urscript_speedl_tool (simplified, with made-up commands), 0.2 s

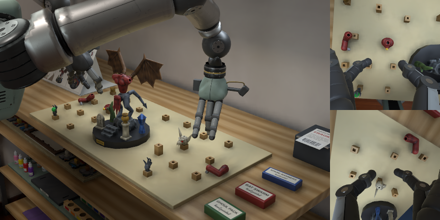R 132 529 1144, -2 100 -6, -31 -6 -95, 35, tips 0 -27 145, 23 102 129, 0 26 147, -23 100 131. L -247 516 1434, 29 92 24, 69 -3 -72, 53, tips 0 36 145, 23 -98 133, 0 -35 147, -23 -102 129. Base. Camera 638, 0 39 92, 100 0 0

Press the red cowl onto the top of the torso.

right: speedl(in_tool([0.063, 0.196, 0.079, 0.13, 0.30, 0.30]), a=5)
right: rq_move(186)
right: set_thumb([0.000, 0.006, 0.000])
right: set_index([0.000, 0.000, 0.000])
right: set_middle([0.000, 0.000, 0.000])
right: set_ring([0.000, 0.000, 0.000])
left: speedl(in_tool([0.057, 0.020, 0.183, 0.04, -0.15, 0.12]), a=5)
left: rq_move(146)
left: set_thumb([0.000, 0.000, 0.000])
left: set_index([0.000, 0.000, 0.000])
left: set_middle([0.000, 0.000, 0.000])
left: set_ring([0.000, 0.000, 0.000])
set_base([0.000, 0.000, 0.00])
